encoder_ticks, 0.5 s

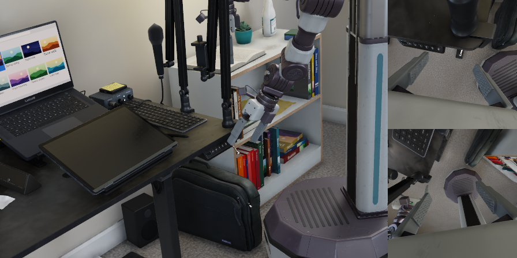R joints 11 -7 -45 94 9 -107 37, 373 62 906, 0 0 -100, 0 -100 0, 104. L joints 17 42 -91 73 15 -24 34, 362 267 695, 50 -12 -86, -69 -66 -31, 104. Torso joints 916. Camera 522 1861 1440, -1 -92 -40, -99 5 -10
2173,1964,1534,3113,2152,833,2467,104,2239,2521,1016,2883,2223,1772,2432,104,916

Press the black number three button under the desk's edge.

2173,1963,1534,3112,2152,834,2467,104,2244,2483,1023,2828,2210,1787,2438,104,916
